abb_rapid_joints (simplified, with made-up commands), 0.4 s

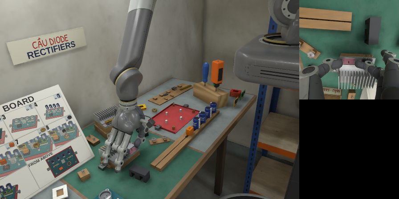R joints -16 61 26 108 -67 27 -9, 443 319 38, 0 5 -100, 3 100 5, 32, tips 0 -29 157, 30 100 174, 0 26 160, -30 101 174. Torso joints 911. Base. Camera -41 796 570, 56 -70 -44, -80 -60 -7
MoveAbsJ [-15.6,60.5,26.4,108.2,-66.8,27.2,-8.9], v10, fine, tool0;
g_MoveTo 31.7;
Set_thumb [0.0,-29.4,157.5];
Set_index [30.3,100.4,173.6];
Set_middle [0.0,25.5,160.0];
Set_ring [-30.3,100.6,173.6];
Set_torso [911.3];
Set_base [0.0,0.0,0.0];

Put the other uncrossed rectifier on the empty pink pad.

MoveAbsJ [-13.8,57.7,28.3,110.0,-65.3,28.9,-11.1], v60, fine, tool0;
g_MoveTo 32.5;
Set_thumb [0.0,-29.3,157.6];
Set_index [30.3,116.0,163.5];
Set_middle [0.0,26.1,160.0];
Set_ring [-30.3,114.9,164.7];
